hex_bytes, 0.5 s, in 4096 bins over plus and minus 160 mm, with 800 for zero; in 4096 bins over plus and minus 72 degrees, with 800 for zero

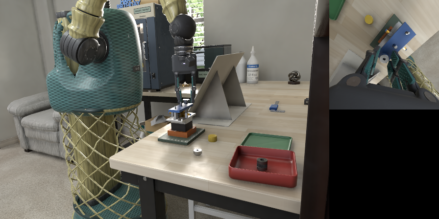R 65 161 850, 0 100 0, -99 1 10, 31. Camera 1054, -1 23 97, 100 6 0

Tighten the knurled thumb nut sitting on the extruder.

7FC8027FB8007FF813E57
